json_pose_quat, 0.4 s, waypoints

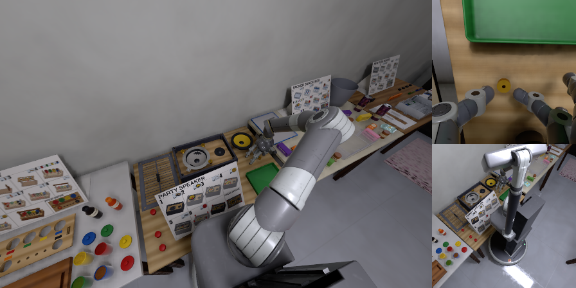R 520 -375 52, 0 0 -100, -5 100 0, 28, tips 0 -27 176, 30 96 176, 0 24 178, -30 95 176. Base. Camera 13 131 940, 61 -21 -77, -32 -95 0
{"arm": {"position": [0.520, -0.375, 0.052], "rotation": [0.001, -0.026, 1.000, -0.001], "gripper": 0.028, "thumb": [0.000, -0.027, 0.176], "index": [0.030, 0.096, 0.176], "middle": [0.000, 0.024, 0.178], "ring": [-0.030, 0.095, 0.176]}, "base": [0.000, 0.000, 0.000]}

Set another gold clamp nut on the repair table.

{"arm": {"position": [0.530, -0.347, 0.142], "rotation": [-0.001, -0.026, 1.000, 0.002], "gripper": 0.030, "thumb": [0.000, -0.028, 0.176], "index": [0.030, 0.121, 0.160], "middle": [0.000, 0.025, 0.178], "ring": [-0.030, 0.121, 0.160]}}
